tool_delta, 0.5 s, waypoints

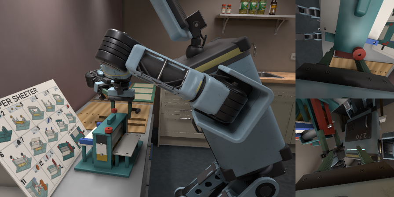R -133 259 970, 76 21 -62, 63 0 77, 71. L -108 333 883, 0 100 0, -99 0 17, 63. Base. Camera 471, 1 27 96, 100 -3 0

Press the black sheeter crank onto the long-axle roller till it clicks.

R549576460490527492452 L520496440501501499460 B500500500
